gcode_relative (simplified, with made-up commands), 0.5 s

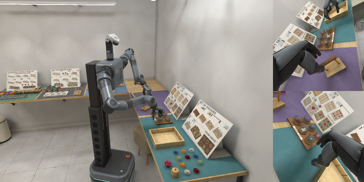R 497 -83 110, -1 -2 -100, 64 76 -2, 59, tips 16 9 124, 27 84 125, 6 84 125, -13 40 67. L 343 262 152, 1 1 -100, -89 46 0, 38, tips 17 -19 123, 26 -74 125, 6 -74 124, -13 -40 67. Base. Camera 652 -1449 871, -23 91 -35, 97 24 -1

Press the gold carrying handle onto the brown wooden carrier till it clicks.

T1 G91 G1 X0.0 Y0.0 Z0.0 A0.0 B0.0 C0.0 S59.0
T2 G91 G1 X-5.8 Y-4.7 Z-23.8 A0.4 B-0.2 C-0.5 S37.1
T2 M100 (thumb) 0.4 -2.2 -0.1
T2 M100 (index) 0.0 1.1 -0.1
T2 M100 (middle) 0.0 1.0 -0.1
